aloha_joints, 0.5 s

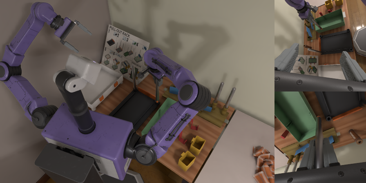R joints 149 29 42 106 -29 -85 106, 489 -166 288, 14 -9 -99, 52 85 0, 18. L joints 137 63 91 96 110 109 -112, 403 187 548, 12 -70 -71, -73 42 -54, 94. Torso joints 704. Base. Camera -278 -378 1186, 58 26 -77, 35 -94 -5
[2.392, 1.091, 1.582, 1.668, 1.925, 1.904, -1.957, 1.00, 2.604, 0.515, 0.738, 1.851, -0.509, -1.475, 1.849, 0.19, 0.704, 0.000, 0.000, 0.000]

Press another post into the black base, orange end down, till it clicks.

[2.392, 1.093, 1.583, 1.670, 1.925, 1.903, -1.956, 1.00, 2.630, 0.255, 0.890, 1.934, -0.403, -1.353, 2.092, 0.00, 0.704, 0.000, 0.000, 0.000]
